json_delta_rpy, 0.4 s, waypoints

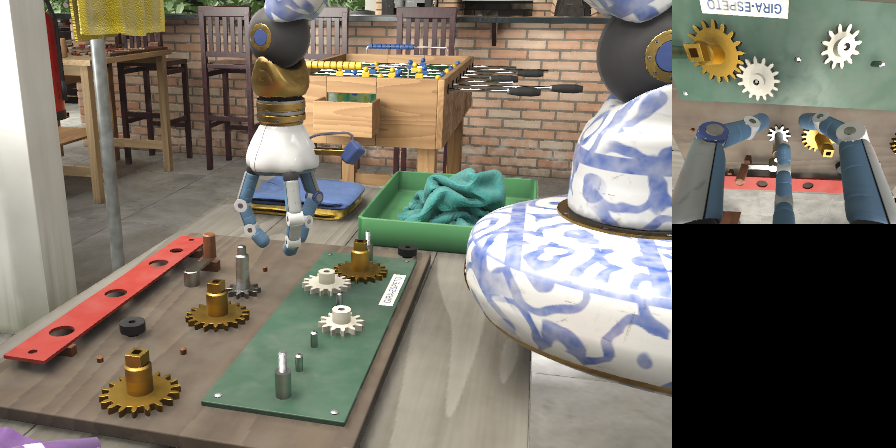R 469 -40 105, 0 -1 -100, 44 90 -1, 40, tips 0 -28 146, 24 14 146, -24 14 147. Base. Camera 170 784 397, 26 -92 -30, -96 -27 0

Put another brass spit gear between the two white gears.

{"arm": {"position": {"x": 60.2, "y": 80.2, "z": -13.5}, "rotation": {"roll": 0.3, "pitch": -0.1, "yaw": -2.8}, "thumb": {"thumb_x": 0.0, "thumb_y": 0.0, "thumb_z": 0.1}, "index": {"index_x": -0.6, "index_y": -0.5, "index_z": 0.0}, "middle": {"middle_x": 0.6, "middle_y": -0.5, "middle_z": -0.1}}}
